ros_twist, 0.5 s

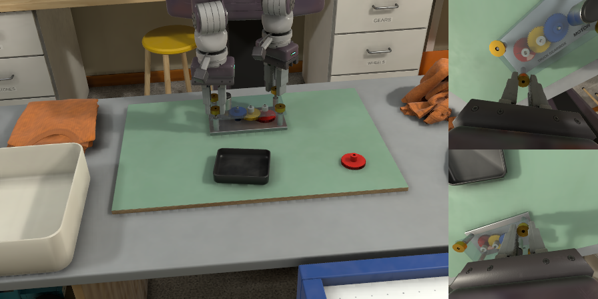R 438 -71 845, 0 0 -100, -3 -100 0, 23. L 349 76 845, 0 -1 -100, -65 -76 1, 23. Base. Camera 1484 22 1493, -80 -6 -59, -4 100 -5

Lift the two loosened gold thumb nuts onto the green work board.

right_twist: {linear: {x: 0.000, y: -0.001, z: 0.001}, angular: {x: 0.00, y: 0.00, z: 0.15}}
right_gripper: {position: 0.019}
left_twist: {linear: {x: 0.000, y: 0.000, z: 0.000}, angular: {x: 0.00, y: 0.00, z: 0.15}}
left_gripper: {position: 0.018}
cmd_vel: {linear: {x: 0.000, y: 0.000}, angular: {z: 0.000}}
